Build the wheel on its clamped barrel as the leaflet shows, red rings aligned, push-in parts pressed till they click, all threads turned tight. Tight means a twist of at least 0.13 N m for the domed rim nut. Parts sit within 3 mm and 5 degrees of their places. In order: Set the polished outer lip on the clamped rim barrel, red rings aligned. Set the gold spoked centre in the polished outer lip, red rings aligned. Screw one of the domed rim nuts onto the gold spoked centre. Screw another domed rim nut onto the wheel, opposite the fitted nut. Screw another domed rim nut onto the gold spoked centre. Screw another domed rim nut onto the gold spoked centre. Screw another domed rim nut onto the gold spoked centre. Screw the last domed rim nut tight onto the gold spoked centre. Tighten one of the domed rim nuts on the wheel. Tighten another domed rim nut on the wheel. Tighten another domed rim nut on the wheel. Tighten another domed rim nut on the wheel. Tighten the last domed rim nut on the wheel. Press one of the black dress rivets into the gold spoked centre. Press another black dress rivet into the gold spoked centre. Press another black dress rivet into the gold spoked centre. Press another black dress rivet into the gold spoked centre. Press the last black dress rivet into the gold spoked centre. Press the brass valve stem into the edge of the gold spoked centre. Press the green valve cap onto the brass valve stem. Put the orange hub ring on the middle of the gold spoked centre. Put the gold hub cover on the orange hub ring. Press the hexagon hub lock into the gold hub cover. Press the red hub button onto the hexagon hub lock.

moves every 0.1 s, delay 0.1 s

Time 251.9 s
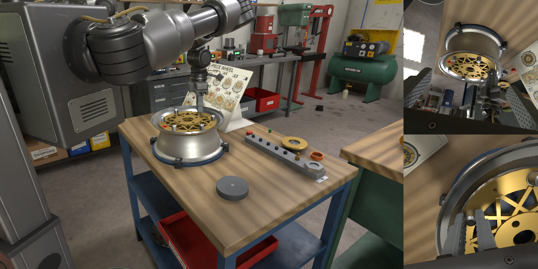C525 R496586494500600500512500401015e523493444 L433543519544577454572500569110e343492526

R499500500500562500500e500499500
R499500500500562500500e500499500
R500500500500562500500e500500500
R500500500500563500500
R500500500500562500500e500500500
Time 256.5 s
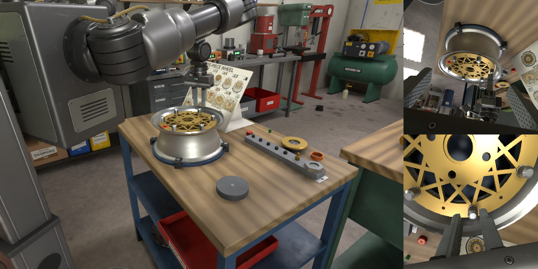C525 R496579492500600500407500537026e524489441 L433543519544577454572500569110e343492526

R501495472500446500500
R502499471499441500500
R503500470499441500500
R502500470499440500500
R502499470500440500500
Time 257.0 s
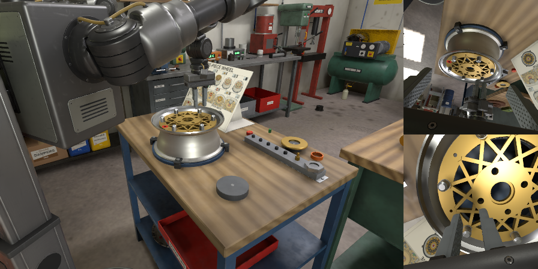C525 R497576479500600500413500450026e529481433 L433543518544577454572500569110e343492526

R501500470500440500500
R501500470500440500500
R502500471499440500500e509493483
R502500470499440500500e508493483
R502500471499440500500e508495483
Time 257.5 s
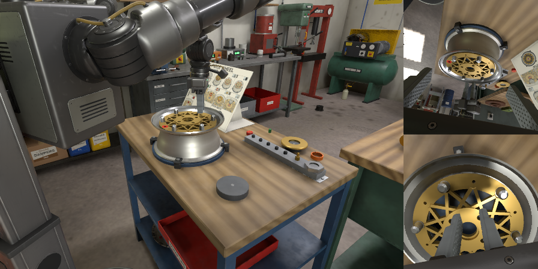C525 R498576464500600501498501400026e535478424 L433543518544577454572500569110e343492526

R501502473500440500500e509499484
R501507478500441500500e507503490
R501513484500440500500e506508496
R501518491500444500500e505512501
R501520496500449500500e503515505
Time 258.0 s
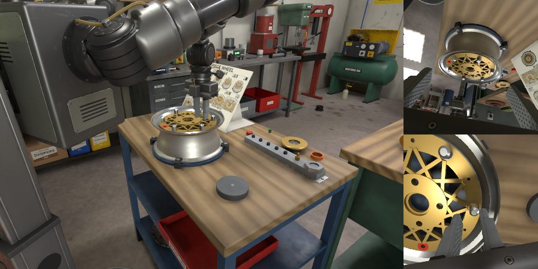C525 R498578452500600500584500446026e539478417 L433543518544577454572500569110e343492526

R500518498500460500500e502513505
R500513500500472500500
R500507500500484500474
R500503500500493500500
hold
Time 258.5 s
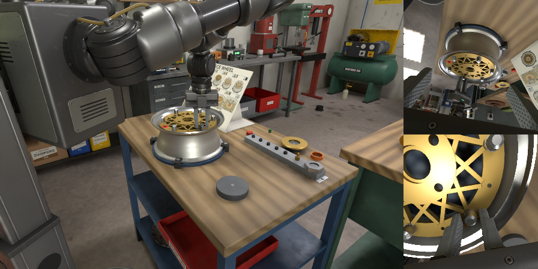C525 R499586451500600500600500505022e540484419 L433543519544577454572500569110e343492526

hold
R500501500500513500500
R500501500500535500500
R500501500500553500500e500501501
R500501500500561500500
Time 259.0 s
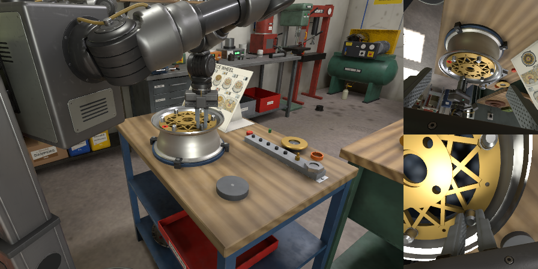C525 R499586451500600500600500497016e540484419 L433543518544577454572500569110e343492526

R500501500500562500500
R500501500500562500500e500501500
R500501500500562500500
R500501500500562500500
R500501500500562500500e501501500
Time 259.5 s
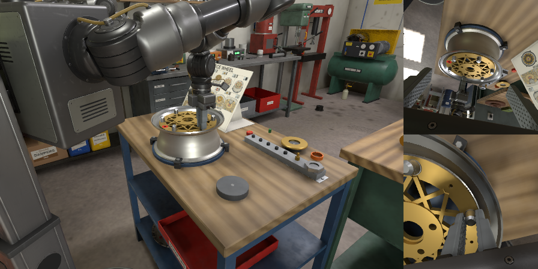C525 R499586451500600500540500408016e540484419 L433543518544577454572500569110e343492526

R500501500500562500500
R500501500500562500500
R500500500500562500500e500500500
R500500500500562500500
R499500500500562500500
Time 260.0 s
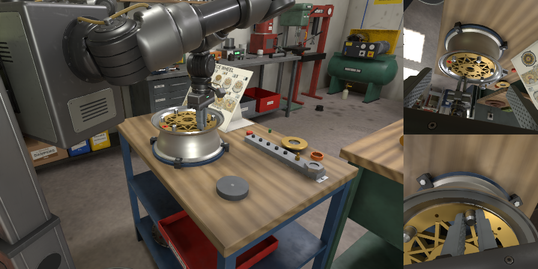C525 R499586451500600500450500413016e540485419 L433543518544577454572500569110e343492526

R500500500500550500500e502502499
R500500499500528500500
hold
hold
hold
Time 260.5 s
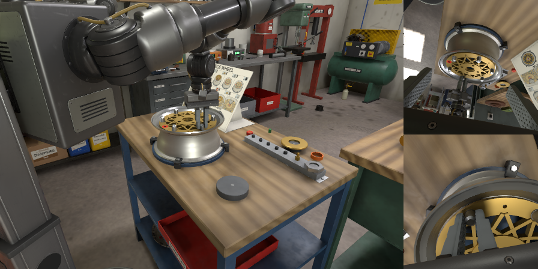C525 R499586451500600500404500472016e540486419 L433543518544577454572500569110e343492526

R500500500500514500500
R500500500500526500500e500499500
R500500500500523500500
R500500500500511500500
hold
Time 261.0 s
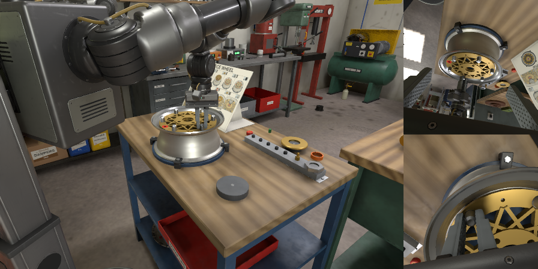C525 R499586451500600500400500496016e540485419 L433543518544577454572500569110e343492526

hold
R500500500500500500510
hold
hold
hold
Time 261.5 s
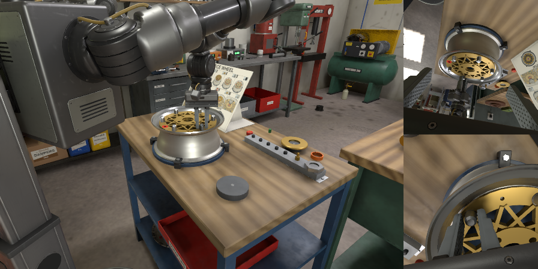C525 R499586451500600500400500498025e540485419 L433543518544577454572500569110e343492526

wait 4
R499499500
R499494500
R499488500500499500500
R498481503501492500500
R495477508501483500500
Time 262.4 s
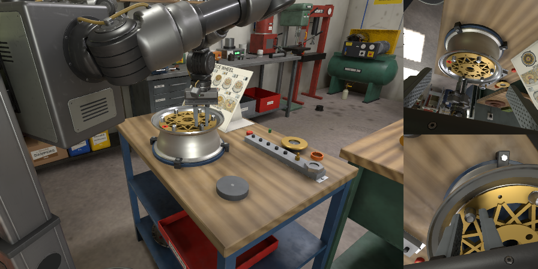C525 R498583451500600500400500497025e540484419 L433543519544577454572500569110e343492526

R491480514500470500500e488482507
R487485520499458500500e484485516
R483492525499448500500e481491523
R481497528500443500500e481496525
R481500529500440500500e479497526
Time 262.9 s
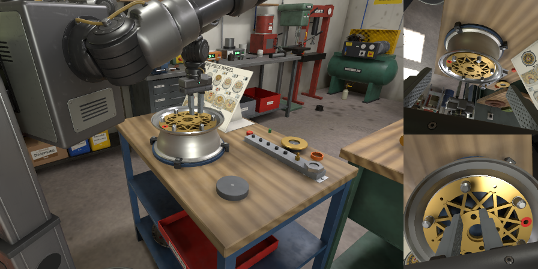C525 R493575460500600500422500437025e534477423 L433543518544577454572500569110e343492526

R482500528501439500500e477497525
R481500528500439500500e477496524
R481500528500439500500e476497524
R481500529500439500500e474496523
R481500529501439500500e474495521
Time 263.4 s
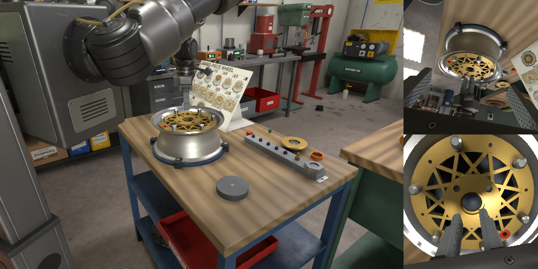C525 R483576474500600499515499401025e523475436 L433543518544577454572500569110e343492526

R481500528501439500500e473495519
R481499528501439500500e472495518
R483501526500440500500e472496517
R485504523500440500500e473497516
R488510518500439500500e477500514
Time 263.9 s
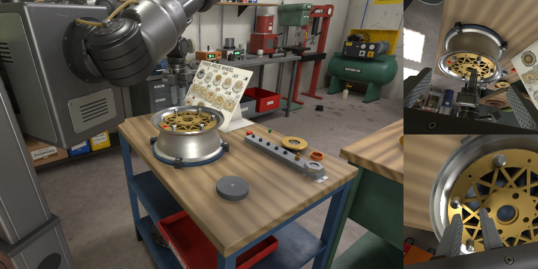C525 R474576488500600499593500462025e509473446 L433543518544577454572500569110e343492526

R491516513501439500500e488510512
R496520507501445501500e496515510
R499520502500452501500e503520508
R501516500500465500500e504515505
R500510499500477500475
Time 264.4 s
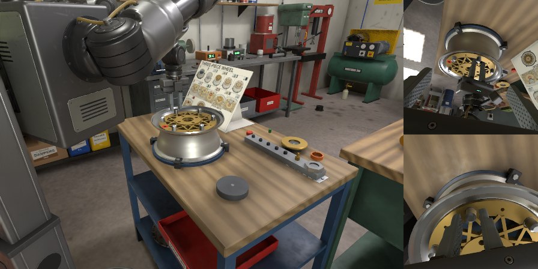C525 R471583493500600500589500546025e503478452 L433543519544577454572500569110e343492526

R499504500501489500500
R499501500
hold
R500500500500504500500
R500500500500523500500
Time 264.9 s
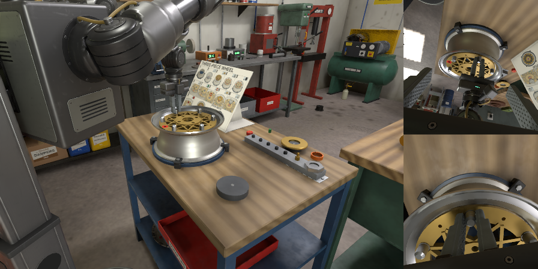C525 R471586493500600500578500563016e504480453 L433543518544577454572500569110e343492526

R500500500500545500500
R500500500500558500500
R500500500500561500500
R500500500500561500500e506511500
R500500500500562500500
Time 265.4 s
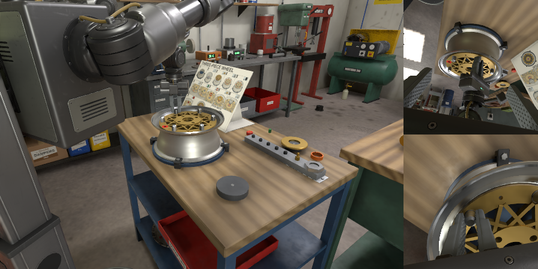C525 R471586493500600500599500487016e507485453 L433543519544577454572500569110e343492526

R500500500500561500500
R500500500500562500500
R500500500500561500500e505510500
R499500500500561500500
R499500500500561500500
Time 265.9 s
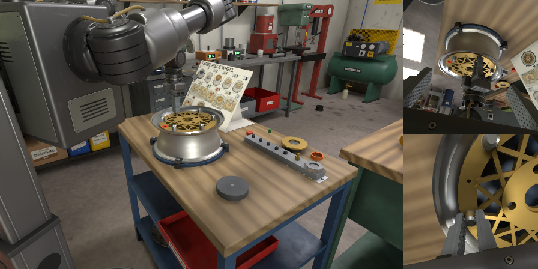C525 R472586492500600500539500408016e510491453 L433543518544577454572500569110e343492526

R499500500501562500500e504506499
R500500500501562500500e502501499
R500500500500562500500
R500500500500562500500e500499500
R500500500500558500500e499497500
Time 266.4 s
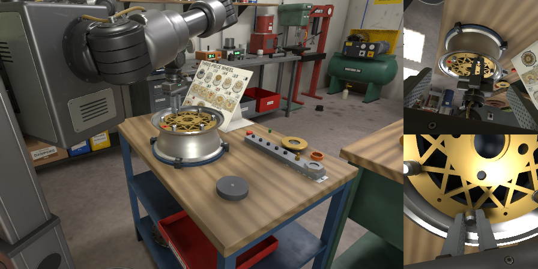C525 R471586493500600500440500420017e511494453 L433543518544577454572500569110e343492526

R500500500500538500500
R500500500500517501500
hold
R500500499500501500500
hold
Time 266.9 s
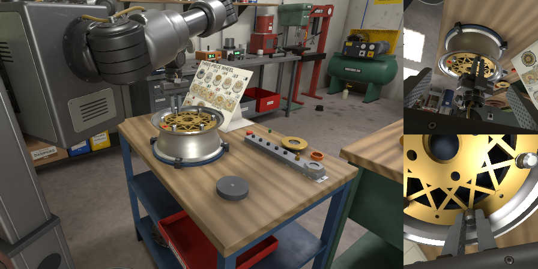C525 R471586493500600500411500454015e511493452 L433543519544577454572500569110e343492526

hold
R500500499500500500511
hold
hold
hold
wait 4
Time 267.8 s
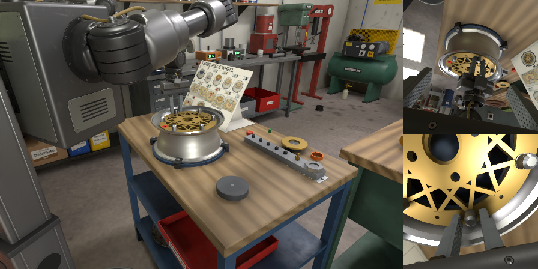C525 R471586492500600500411500454026e511494452 L433543519544577454572500569110e343492526

R500497500
R500491500
R503484499500496500500
R508478496500489500500
R516478492500478500500
R524482488500466500500
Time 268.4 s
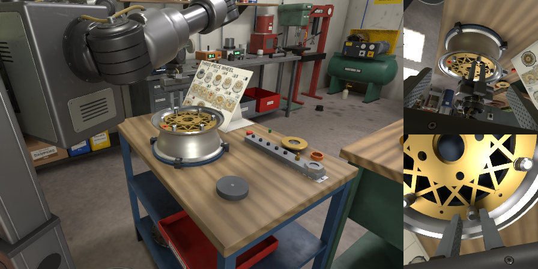C525 R473581492500600500414500449026e512490451 L433543519544577454572500569110e343492526

R532489484500455500500e520482478
R536495482500447500500e523484475
R539499480500443500500e523487474
R540500480500441500500
R540500480500441499500
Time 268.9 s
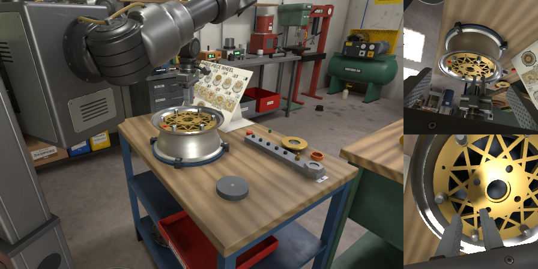C525 R486576485500600500464500407026e523482440 L433543518544577454572500569110e343492526

R539500480500441499500
R536503481500441500500e517494476
R531509484500441500500e516501480
R523516489500444500500e514512488
R514522493500451499500
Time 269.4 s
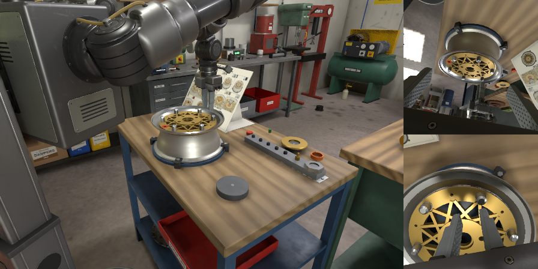C525 R506577475500600500567501426026e533479427 L433543518544577454572500569110e343492526

R506521497500462499500
R502516499500473500500
R500510500500485500474
R500504500500494500500
hold
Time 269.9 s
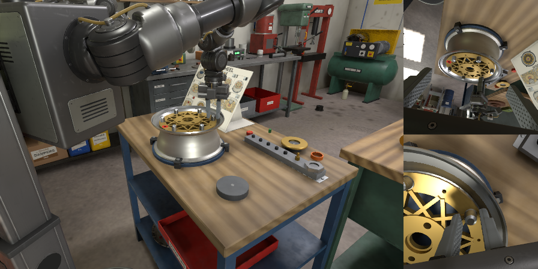C525 R510586473500600500597500477021e535485427 L433543519544577454572500569110e343492526

hold
R500500500500512500500
R500500500500535500500
R500500500500553500500
R500500500500560500500e503507499
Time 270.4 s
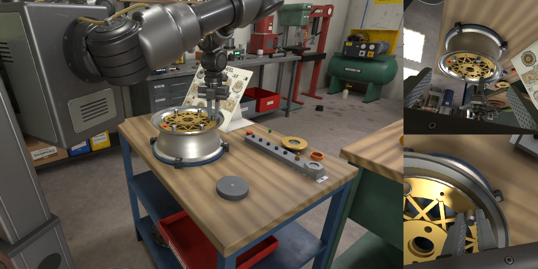C525 R510586473500600500591500459016e536486427 L433543519544577454572500569110e343492526

R500500500500561500500
R500500500500562500500
R500500500500562500500e504507498
R500500500500562500500
R500500500500561500500
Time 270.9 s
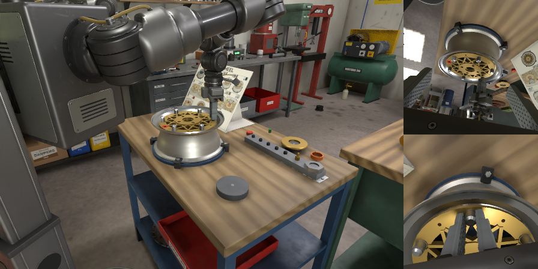C525 R510586473500600500512500401016e538490426 L433543518544577454572500569110e343492526

R499500500500561500500
R499500500500562500500e502508500
R500500500500562500500
R500500500500562500500e502505499
R500500500500562500500e499497500
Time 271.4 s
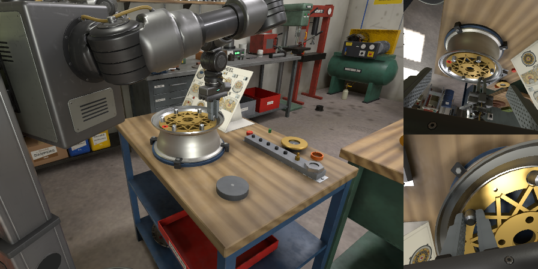C525 R510586473500600500420500440017e539494425 L433543519544577454572500569110e343492526

R500501499500550500500
R500500499500527500500
hold
hold
hold
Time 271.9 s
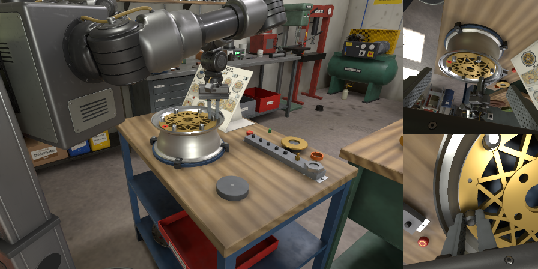C525 R510586473500600500400500501016e539494425 L433543519544577454572500569110e343492526

R500500500500500500510
hold
hold
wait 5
R500497500
R499491500
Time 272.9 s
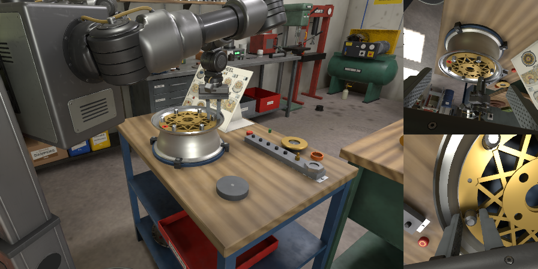C525 R510586473500600500400500501026e539494425 L433543518544577454572500569110e343492526

R497484500500497500500e498486498
R494479499500490500500
R487479499500479500500
R480482499500467500500
R473488498500456500500
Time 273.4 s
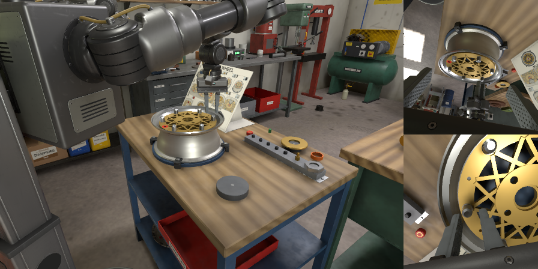C525 R507579473500600500401500487026e538488425 L433543518544577454572500569110e343492526

R469494498500448500500e486488513
R466499498500444500500e484490516
R465500498500443500500e481489518
R465500497500443500500
R466499498500442500500
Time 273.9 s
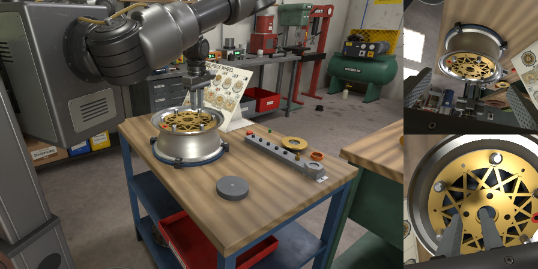C525 R494576472500600500437500422026e531482431 L433543518544577454572500569110e343492526

R466500498500442500500
R465500498500442500500
R465500497500443500500e476493518
R466500497500443500500e475491517
R467501498500442500500
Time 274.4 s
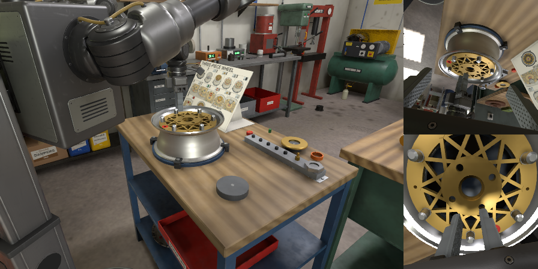C525 R477576471500600500530500405026e521479440 L433543518544577454572500569110e343492526

R469503498500442500500
R475507498500443500500
R482513499500443500500e483504513
R489518499500446500500
R495520500500451500500
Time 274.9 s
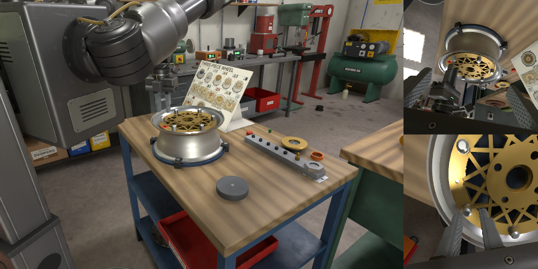C525 R462578470500600500596500472026e510479448 L433543518544577454572500569110e343492526

R498517500500461500500
R500513500500473500500
R501508499500484500474
hold
hold
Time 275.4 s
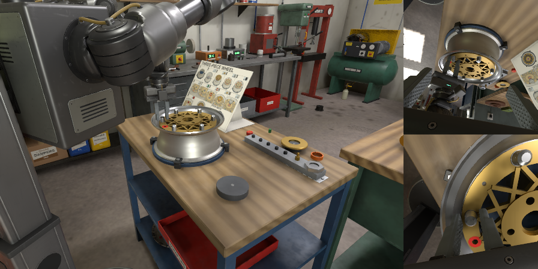C525 R460586470500600500591500541026e508483451 L433543519544577454572500569110e343492526

hold
R500499500
hold
R500499500500513500500
R500499500500535500500e501501500
R500499500500553500500
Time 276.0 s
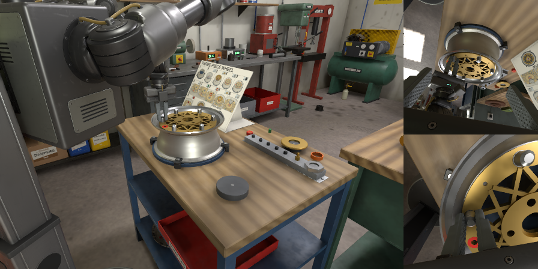C525 R460586470500600500591500541015e508484451 L433543519544577454572500569110e343492526

R500499500500560500500
R500499500500561500500e503504500
R500499500500561500500
R500499500500561500500
R500499500500562500500e502505500
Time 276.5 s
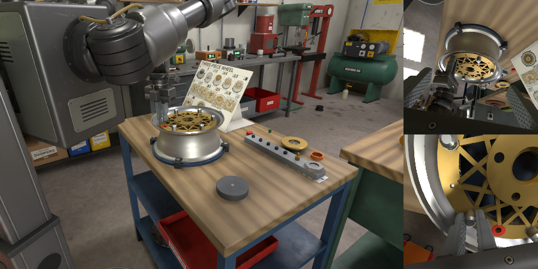C525 R460586470500600500584500445015e510486451 L433543518544577454572500569110e343492526

R500499500500561500500
R500499500501562500500
R500499500501561500500e501504500
R500499500500562500500
R500499500500562500500
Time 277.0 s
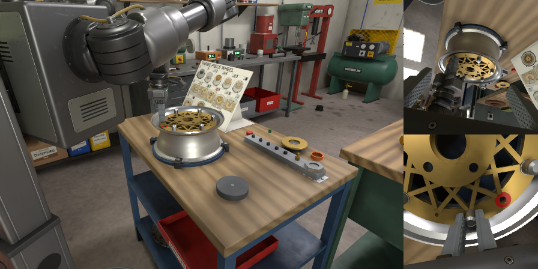C525 R460586470500600500495500400016e511489451 L433543518544577454572500569110e343492526

R500500500500562500500
R500500500500549500500e501503500
R500500500500527500500
hold
hold
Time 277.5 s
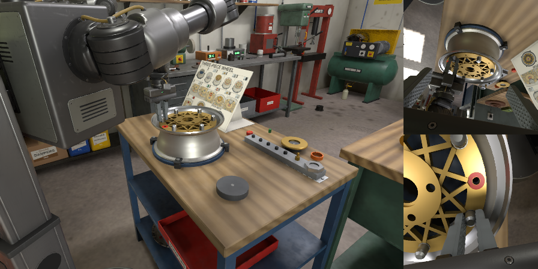C525 R460586470500600500421500439016e512491451 L433543518544577454572500569110e343492526

hold
R500500500500501500510
R500500500500501500508
hold
hold
hold
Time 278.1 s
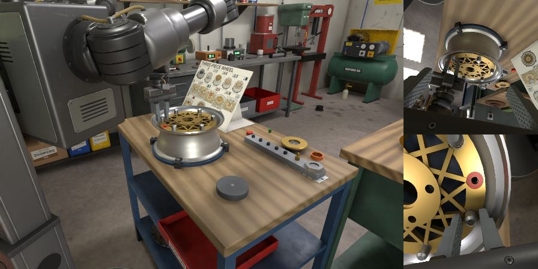C525 R460586470500600500420500440026e512491452 L433543518544577454572500569110e343492526

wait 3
R500499500
R500498500
R500495500
R500490500
R503484500
R510478501
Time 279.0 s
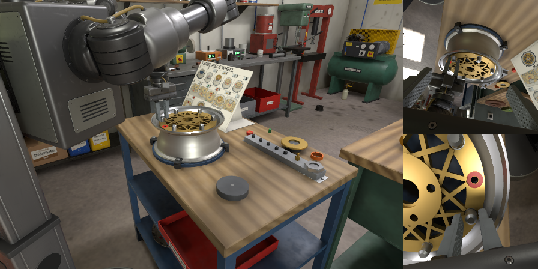C525 R460584470500600500420500440024e512489451 L433543519544577454572500569110e343492526

R521477502500500500504
R534481504
R545490505
R554497507500501500500e532498471
R559502508e531501471
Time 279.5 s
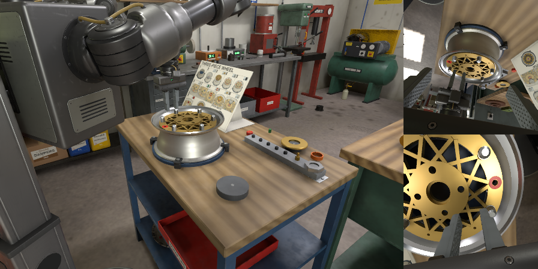C525 R470576472500600500420500440028e521483442 L433543518544577454572500569110e343492526

R560502508500501500500e528503472
R560502508500501500500e525504473
R560503507500502500500e521505476
R560503507
R560503508
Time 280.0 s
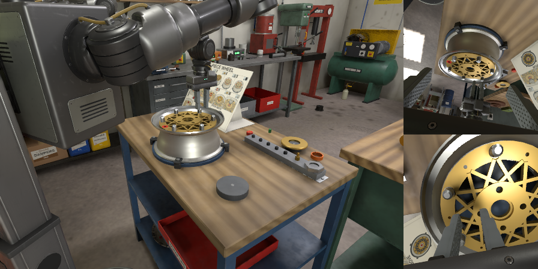C525 R502576476499600500419499442028e534485429 L433543518544577454572500569110e343492526

R558507508501501499500
R555512507
R552520507500501499500
R550528507500501499500e503518503
R546535507500501499500e501522507
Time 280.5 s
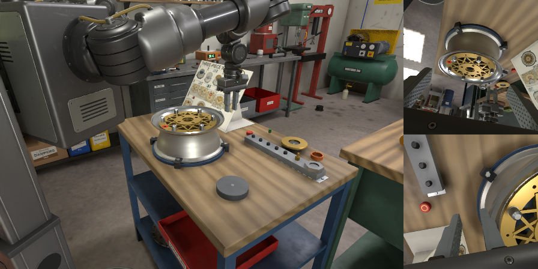C525 R530581479499600500418499443028e540490423 L433543518544577454572500569110e343492526

R542539507501501499500e501529508
R537540505e501535508
R530537504500501499500
R520528503
R510520502
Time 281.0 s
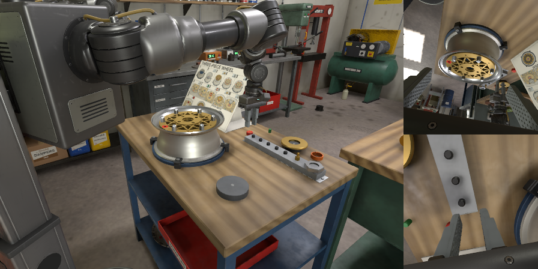C525 R549597481500600500417500444028e540504426 L433543519544577454572500569110e343492526

R503511502
hold
R500500501501501500500
hold
R500500499
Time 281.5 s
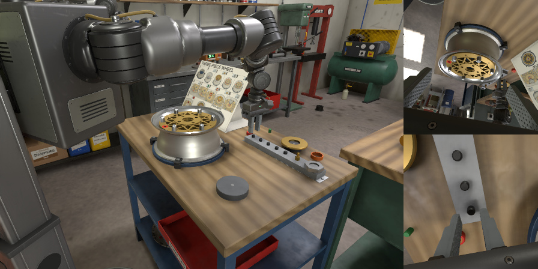C525 R553605482500600500417500445028e539508428 L433543519544577454572500569110e343492526

hold
R499501500
R499505500
R499510500
R500513500
